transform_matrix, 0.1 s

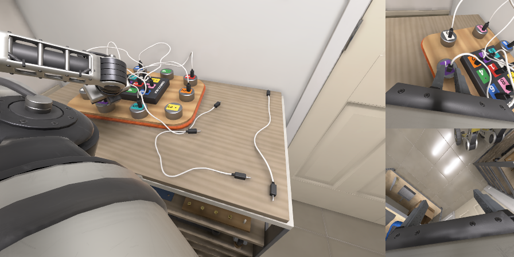R 343 -381 292, 0 0 -100, 0 100 0, 110. L 205 627 100, -1 76 -65, 100 1 0, 23. Base. Head 49 44. Camera 95 62 424, 48 54 -69, 75 -66 0
right matrix: -1.000 0.001 -0.001 0.343 0.001 1.000 0.000 -0.381 0.001 0.000 -1.000 0.292; gripper: 0.110
left matrix: -0.009 1.000 -0.007 0.205 0.653 0.011 0.758 0.627 0.758 0.002 -0.653 0.100; gripper: 0.023
base: 0.000 0.000 0.000
head: 0.850 0.759

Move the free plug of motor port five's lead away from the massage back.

right matrix: -1.000 0.001 0.000 0.343 0.001 1.000 0.000 -0.381 0.000 0.000 -1.000 0.292
left matrix: -0.033 0.999 -0.001 0.206 0.776 0.026 0.631 0.610 0.630 0.020 -0.776 0.131
head: 0.849 0.759
